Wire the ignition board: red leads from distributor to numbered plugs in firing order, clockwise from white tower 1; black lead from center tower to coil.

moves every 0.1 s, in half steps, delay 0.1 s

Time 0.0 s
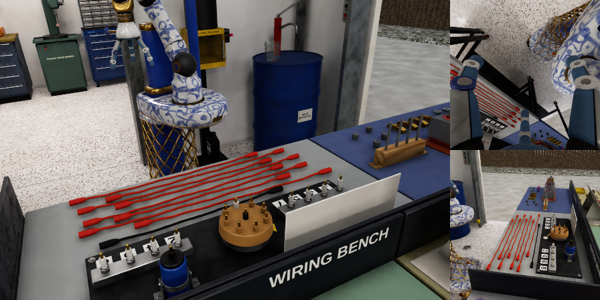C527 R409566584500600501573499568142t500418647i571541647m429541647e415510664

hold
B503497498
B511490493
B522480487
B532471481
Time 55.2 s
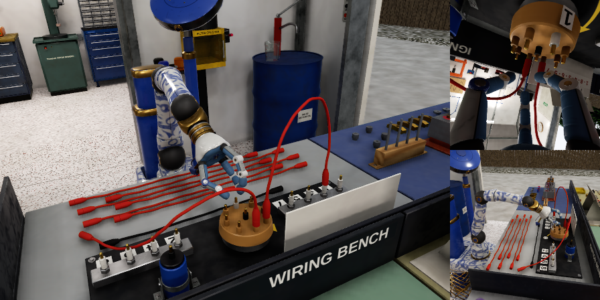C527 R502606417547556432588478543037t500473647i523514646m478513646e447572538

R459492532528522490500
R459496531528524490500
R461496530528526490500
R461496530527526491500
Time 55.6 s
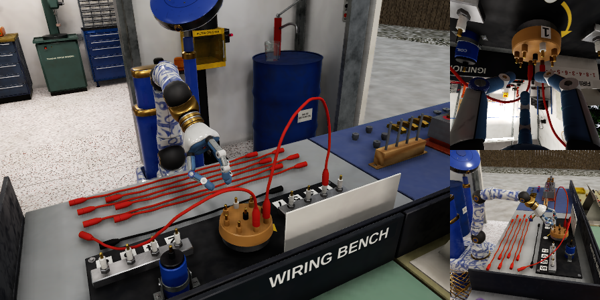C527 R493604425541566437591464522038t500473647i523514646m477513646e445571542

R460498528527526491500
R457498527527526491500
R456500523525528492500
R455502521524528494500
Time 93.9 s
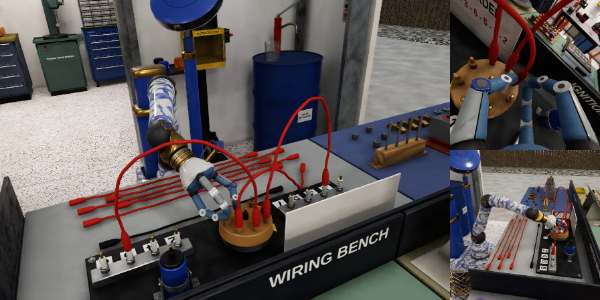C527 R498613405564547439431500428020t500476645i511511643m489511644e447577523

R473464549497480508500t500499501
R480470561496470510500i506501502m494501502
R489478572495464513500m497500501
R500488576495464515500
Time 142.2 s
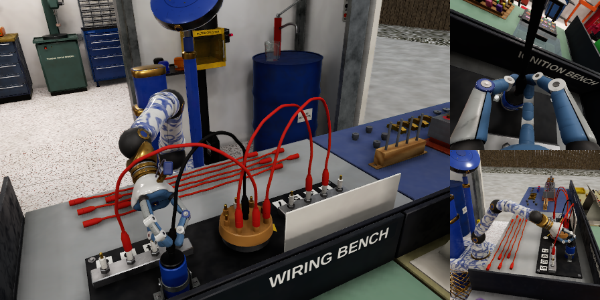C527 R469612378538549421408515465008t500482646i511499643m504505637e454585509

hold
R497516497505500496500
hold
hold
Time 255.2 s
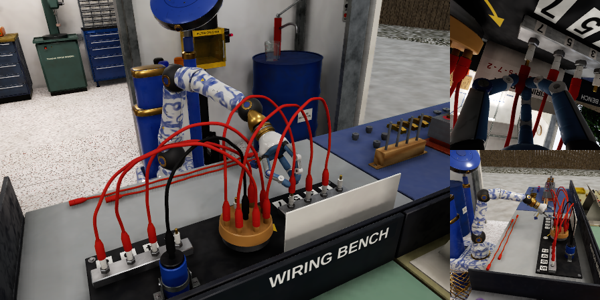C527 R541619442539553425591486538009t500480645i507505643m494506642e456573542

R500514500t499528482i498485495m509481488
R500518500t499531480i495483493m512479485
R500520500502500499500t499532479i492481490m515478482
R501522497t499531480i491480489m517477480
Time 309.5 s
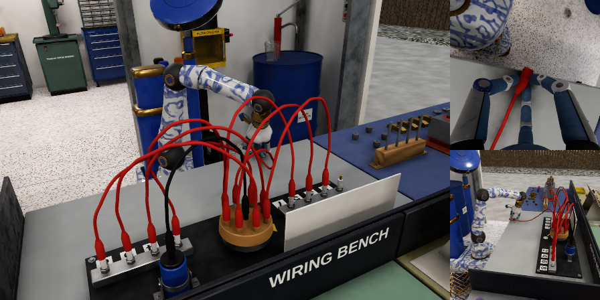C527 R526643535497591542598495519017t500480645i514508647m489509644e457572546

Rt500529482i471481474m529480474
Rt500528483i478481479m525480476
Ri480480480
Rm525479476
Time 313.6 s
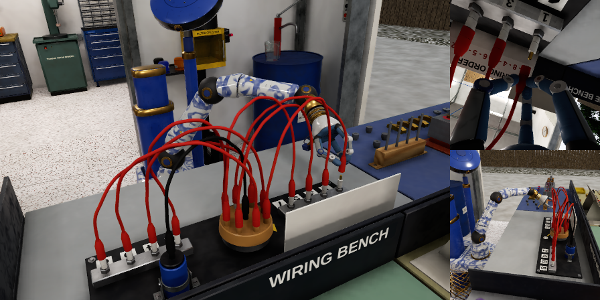C527 R579615460527548417596489525009t500481645i508505644m495507643e487585542

Rt499528483
hold
R500500500t499528483
R500506500501502497500t499527483
R502510499503504497500t499527483
R501510497505504496500t499527483
R499510498t499527484m509480488
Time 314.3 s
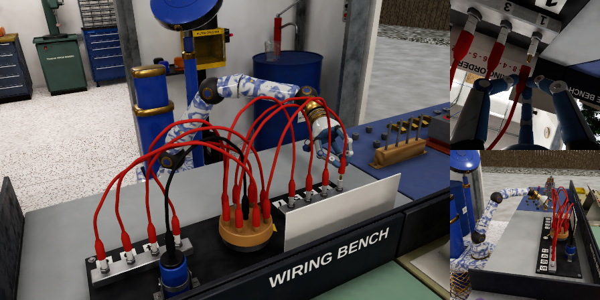C527 R579616460526549417597487523009t500481645i508505644m495507643e487585542

R500510500501500497500
R500512500
R500512500t499527484
R498512501t499527484
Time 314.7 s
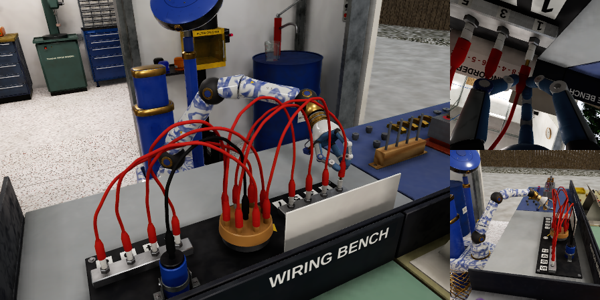C527 R579619459526549417596486522009t500481645i508505644m495507643e487585542

R501514502
R500516500t499529482i496484493m511478485
R502520499t499531480i492482491m515477482
R502522499t499532478i489480488m518475478
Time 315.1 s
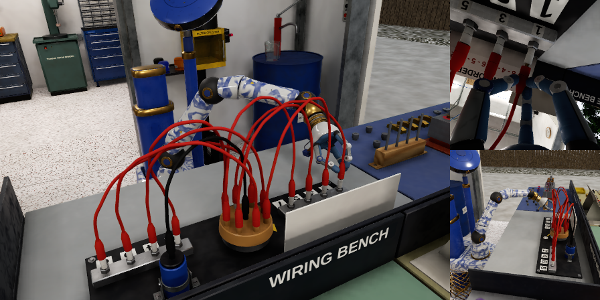C527 R579620460527549417596485523009t500481645i508505644m495507643e487585542

R502526499t499532479
R501528497t500529483i473483474m525482476
R503526497
hold
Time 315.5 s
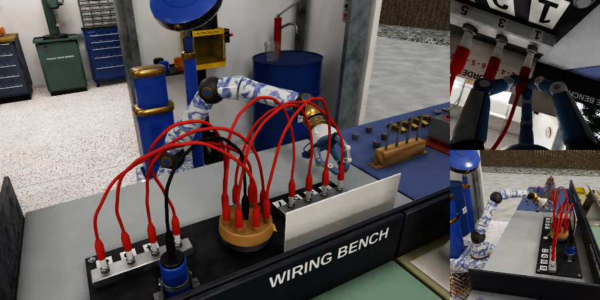C527 R579622460527548417596486523008t500482645i506507643m495508643e487585542

hold
R504508498
R504502498
R504498498
R504496498502500499500
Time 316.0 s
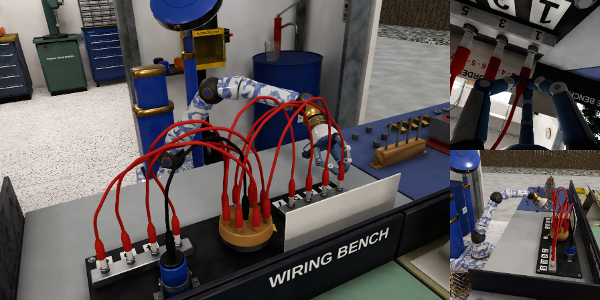C527 R579622460526549417596486522008t500482645i506507643m496509643e487585542

hold
hold
R500496500t500522488i479486482m519485483
R498494501500500500500t500508497i492495495m507494495
R497494499t500499500i501500500m499500500
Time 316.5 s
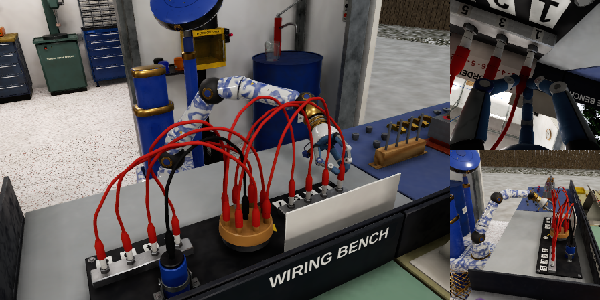C527 R579622460526550417596486522009t500482645i507507643m496509643e487585542

R498494501t500499500i501500500m499500500
R496490506t500499500i501501500m498500500
R495488513t500498499i501501499m498500499
R492482521t500494500i506503500m492503500
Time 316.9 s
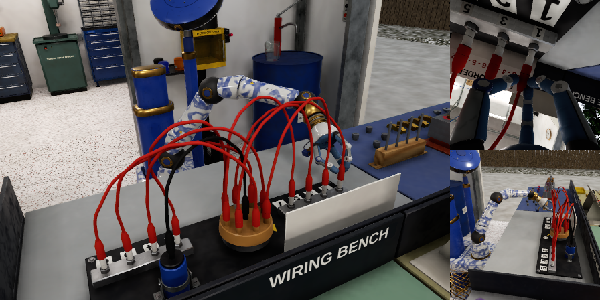C527 R579620460526550417597486522013t500480645i509508644m494510643e487585542

R490474528t500493501i511505502m486504502
R486466539i511505502m486503503
R483462546t500499501i508503502m490502503
R475460558i505502502
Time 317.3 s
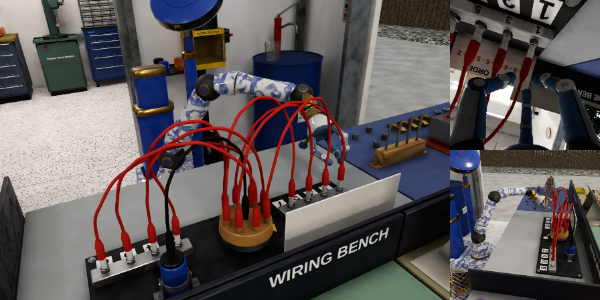C527 R576615466526550417596486522030t500473646i518512645m483513645e483582545

R469460565i503501501m497500501
R468464568
R468470563t500499500
R470474558
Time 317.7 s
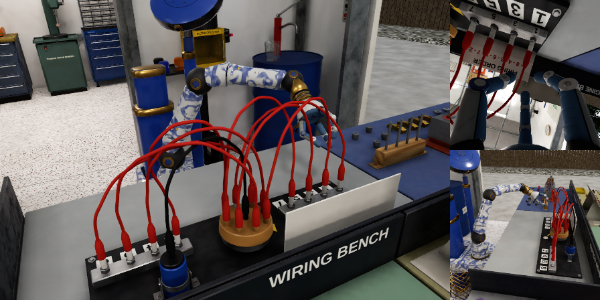C527 R571607479527550417596486522037t500474646i523514647m477513646e475577550

R474476550
R479482542
R480486535
R486488528
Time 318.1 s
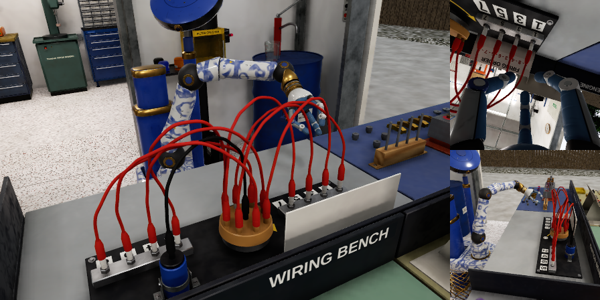C527 R565602490526550417596486522038t500473646i523514647m477513646e468575553

R491490519
R496494510
R497498503
hold
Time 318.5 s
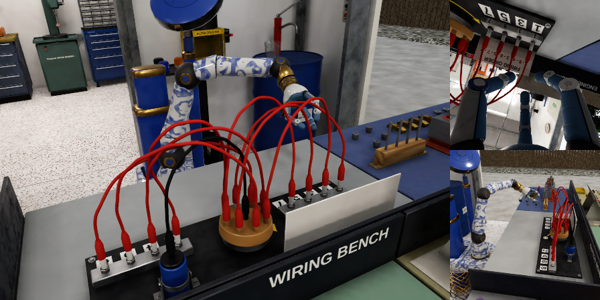C527 R563600495526550417596486522038t500473646i523514647m477513646e465574554

hold
hold
hold
hold
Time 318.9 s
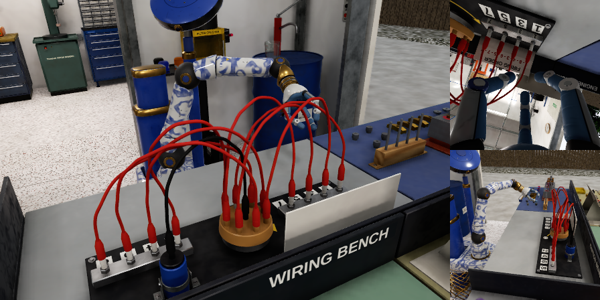C527 R563600495526550417597486522038t500473646i523514647m477513646e465574554

hold
hold
hold
hold
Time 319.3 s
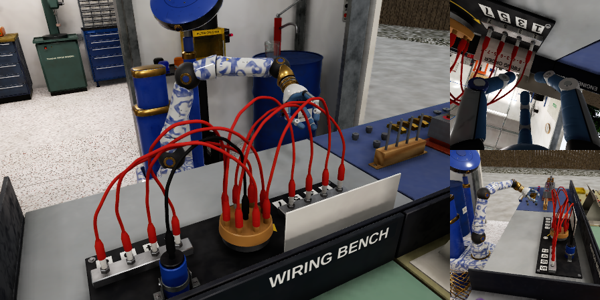C527 R563600495526550417597486522038t500473646i523514647m477513646e465574554

done
